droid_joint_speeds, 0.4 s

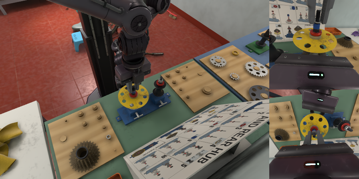R joints 92 15 -118 97 -62 -1 -9, 425 -40 181, 0 0 -100, 0 100 0, 19. L joints 6 13 -83 74 61 -6 29, 423 -38 99, 94 -25 -21, -26 -97 0, 24. Torso joints 899. Base. Camera 746 -216 653, -53 30 -80, 49 87 0

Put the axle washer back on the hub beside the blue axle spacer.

[-0.01, -0.01, -0.01, -0.02, 0.01, -0.01, -0.01, 0.74, 0.00, 0.00, 0.00, 0.00, 0.00, 0.00, 0.00, 1.00, 0.000, 0.000, 0.000, 0.000]
